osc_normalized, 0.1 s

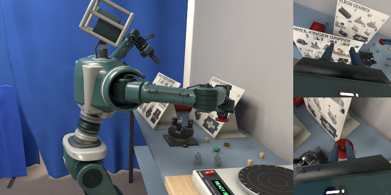R 589 -160 153, 50 49 -72, 70 -71 1, 22. L 443 279 371, 70 -12 -70, -17 -99 1, 50. Base. Camera -362 -1305 580, 41 88 -23, 91 -42 3

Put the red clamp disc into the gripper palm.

[-0.116, 0.084, 0.032, 0.000, 0.000, 0.000, 1.00, 0.000, 0.000, 0.000, 0.000, 0.000, 0.000, 0.09, 0.000, 0.000, 0.000]
